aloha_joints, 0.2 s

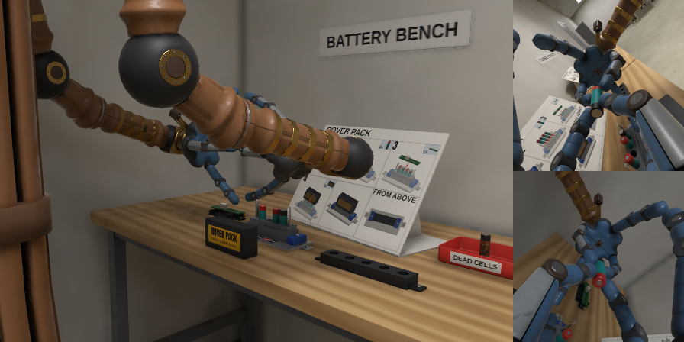R joints 41 -4 -25 78 86 -97 -16, 513 -58 1009, 14 99 -1, 99 -14 0, 16, tips 0 -17 179, 116 0 177, 0 19 179, -116 0 177. L joints 0 8 5 65 85 -102 -18, 522 -4 1006, -14 -99 0, -99 14 0, 12, tips 0 15 179, 130 0 169, 0 -17 179, -130 0 170. Torso joints 633. Base. Camera -340 -762 1119, 77 62 -15, 63 -78 0
[0.006, 0.131, 0.079, 1.133, 1.490, -1.781, -0.316, 0.06, 0.000, 0.015, 0.179, 0.130, 0.000, 0.169, 0.000, -0.017, 0.179, -0.130, 0.000, 0.170, 0.721, -0.064, -0.440, 1.358, 1.502, -1.698, -0.273, 0.08, 0.000, -0.017, 0.179, 0.116, 0.000, 0.177, 0.000, 0.019, 0.179, -0.116, 0.000, 0.177, 0.633, 0.000, 0.000, 0.000]

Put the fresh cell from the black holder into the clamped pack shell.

[0.006, 0.131, 0.080, 1.133, 1.490, -1.781, -0.316, 0.00, 0.000, -0.002, 0.170, 0.122, 0.000, 0.173, 0.000, 0.005, 0.166, -0.126, 0.000, 0.172, 0.721, -0.063, -0.440, 1.357, 1.502, -1.699, -0.273, 0.10, 0.000, -0.018, 0.178, 0.115, 0.000, 0.177, 0.000, 0.019, 0.178, -0.116, 0.000, 0.177, 0.633, 0.000, 0.000, 0.000]
